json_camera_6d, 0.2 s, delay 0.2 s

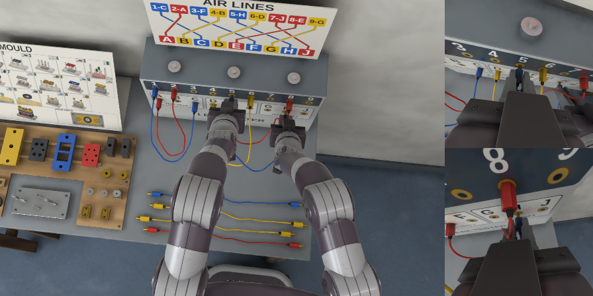R 185 -78 1395, 7 -49 87, 100 8 -3, 15. L 22 -119 1318, 12 -49 86, 99 9 -8, 16. Base. Camera 1487, 0 -28 -96
{"right": {"position": [0.185, -0.078, 1.395], "rotation": [0.059, -0.866, -0.497, 0.996, 0.085, -0.030], "gripper": 0.015}, "left": {"position": [0.022, -0.119, 1.318], "rotation": [0.033, -0.867, -0.497, 0.993, 0.087, -0.085], "gripper": 0.016}, "base": [0.000, 0.000, 0.000]}

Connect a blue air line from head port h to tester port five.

{"right": {"position": [0.187, -0.103, 1.400], "rotation": [0.059, -0.864, -0.501, 0.996, 0.086, -0.030], "gripper": 0.000}, "left": {"position": [0.026, -0.143, 1.323], "rotation": [0.033, -0.864, -0.502, 0.993, 0.087, -0.084], "gripper": 0.000}, "base": [-0.001, 0.000, 0.000]}
